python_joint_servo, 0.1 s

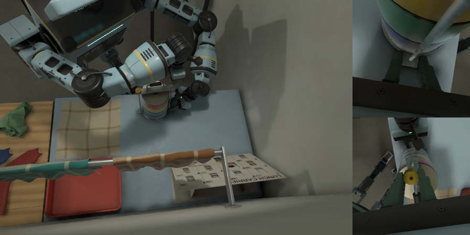R joints 132 -5 -86 75 -76 95 -159, 457 104 292, 0 1 -100, 87 -49 -1, 23. L joints 100 37 -99 85 121 -63 -89, 462 108 20, -36 -54 -77, -83 55 0, 28. Torso joints 404. Base. Camera 762 -284 1106, -20 32 -93, 69 72 10
right.servo_j([2.299, -0.083, -1.508, 1.315, -1.327, 1.666, -2.783])
right.gripper.move(0.023)
left.servo_j([1.751, 0.638, -1.730, 1.484, 2.109, -1.108, -1.558])
left.gripper.move(0.028)
torso.move(0.404)
base.move(0.000, 0.000, 0.000)

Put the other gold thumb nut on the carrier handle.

right.servo_j([2.286, -0.082, -1.516, 1.320, -1.338, 1.655, -2.781])
right.gripper.move(0.012)
left.servo_j([1.751, 0.638, -1.730, 1.485, 2.108, -1.107, -1.559])
left.gripper.move(0.001)
